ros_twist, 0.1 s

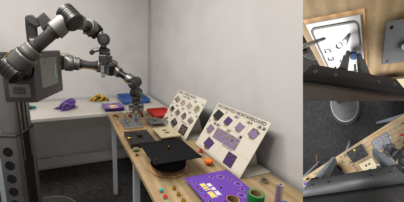R 454 53 437, 0 0 -100, 0 100 0, 110. L 620 340 60, 0 0 -100, 100 -3 0, 23. Base. Camera 772 -1367 611, -2 97 -23, 100 2 1

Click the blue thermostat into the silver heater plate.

right_twist: {linear: {x: 0.000, y: 0.000, z: 0.000}, angular: {x: 0.00, y: 0.00, z: 0.00}}
right_gripper: {position: 0.110}
left_twist: {linear: {x: 0.000, y: 0.000, z: 0.000}, angular: {x: 0.00, y: 0.00, z: 0.00}}
left_gripper: {position: 0.015}
cmd_vel: {linear: {x: 0.000, y: 0.000}, angular: {z: 0.00}}
